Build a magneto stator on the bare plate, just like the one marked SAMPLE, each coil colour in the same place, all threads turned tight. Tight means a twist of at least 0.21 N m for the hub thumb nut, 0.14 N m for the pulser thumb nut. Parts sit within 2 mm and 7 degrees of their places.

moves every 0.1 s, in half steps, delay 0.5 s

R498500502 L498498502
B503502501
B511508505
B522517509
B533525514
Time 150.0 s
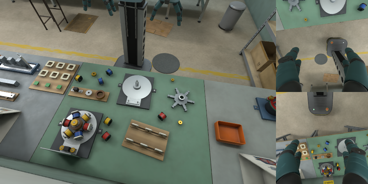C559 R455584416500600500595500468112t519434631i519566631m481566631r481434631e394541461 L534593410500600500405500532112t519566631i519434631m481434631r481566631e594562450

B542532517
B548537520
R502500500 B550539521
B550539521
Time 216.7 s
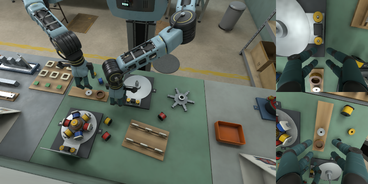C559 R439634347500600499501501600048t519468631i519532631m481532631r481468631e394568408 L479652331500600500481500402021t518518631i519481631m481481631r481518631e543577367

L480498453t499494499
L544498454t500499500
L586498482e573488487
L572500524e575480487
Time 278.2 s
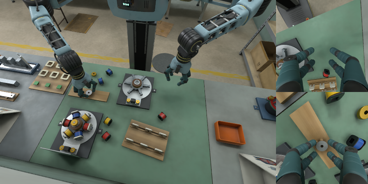C559 R433655346500600500565500576027t518478631i519522631m481521631r481478631e394576408 L546634351500600500585500448038t519527631i519473631m481473631r481527631e610563390

hold
Rt500504500i500495500m500496500r500505500
Rt500504500i500495500m500496500r500505500
Rt500504500i500495500m500496500r500505500
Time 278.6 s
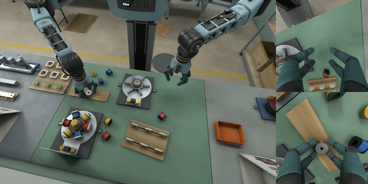C559 R433657346500600500565500576027t518478631i519522631m481521631r481478631e394577408 L546634351500600500585500448038t519527631i519473631m481473631r481527631e610563390

Rt500505500i500495500m500496500r500505500
Rt500505500i500495500m500496500r500505500
Rt500505500i500497500m500496500r500501500
Rt500502499i500495498m500496499r500505498
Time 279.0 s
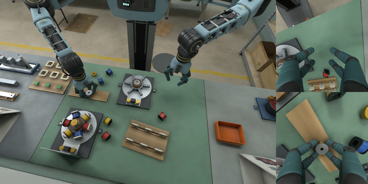C559 R433657346500600500565500576020t518481631i519518631m481518631r481483631e394577408 L546634351500600500585500448038t519527631i519473631m481473631r481527631e610563390

Rt500504497i500490495m500491496r500510495
Rt500507496i500486493m500487494r500514493
Rt500506498i500490496m500490496r500510496
Rt500504498i500493497m500493497r500507497
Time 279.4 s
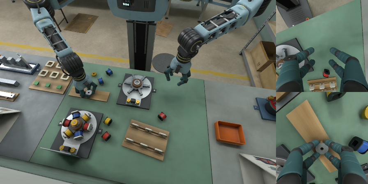C559 R433657347500600500565500576011t519486631i519514631m481514631r481487631e394577408 L546634351500600500585500448038t519527631i519473631m481473631r481527631e610563390

Rt499504499
R500498502
Rr500508497
hold
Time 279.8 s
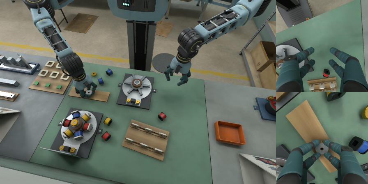C559 R433657346500600500565500576007t519487630i519511630m481512630r481489630e394577408 L546634351500600500585500448038t519527631i519473631m481473631r481527631e610563390

R507486503500498500500
R517462505500494500500
R547438509500486500500
R585424515500474500500e522468477
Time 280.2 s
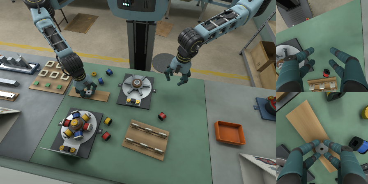C559 R433657346500600500565500576008t519487630i519511630m481512630r481489630e394577408 L546634351500600500585500448038t519527631i519473631m481473631r481527631e610563390

R621422520500464500500e541464461
R642428524500458500500t500506498i500491497m500492497r500510497e555466452
R650436526500456500500i500490496m500490496r500511496e571476447
R655444527500454500500t500507497i500489495r500512495e581480447
